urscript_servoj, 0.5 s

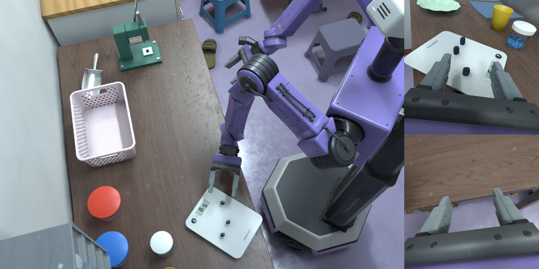R joints 146 -7 24 120 157 -24 15, 504 11 139, 52 51 -68, 69 -72 -1, 70. L joints 121 -9 -1 117 -38 -82 15, 319 413 73, -31 90 -30, 95 32 -4, 68. Torso joints 691. Camera 110 803 1322, 27 -38 -88, -86 -51 -4
servoj([2.5487, -0.1288, 0.4105, 2.0986, 2.7364, -0.4146, 0.2557]) # right
rq_move(66) # right
servoj([2.1051, -0.1626, -0.0163, 2.0415, -0.6565, -1.4291, 0.2686]) # left
rq_move(71) # left
set_torso([0.691])

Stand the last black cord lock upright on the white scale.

servoj([2.5490, -0.1277, 0.4114, 2.0961, 2.7340, -0.4099, 0.2558]) # right
rq_move(38) # right
servoj([2.4293, -0.1319, 0.1776, 2.2417, -0.9905, -1.3789, 0.0746]) # left
rq_move(38) # left
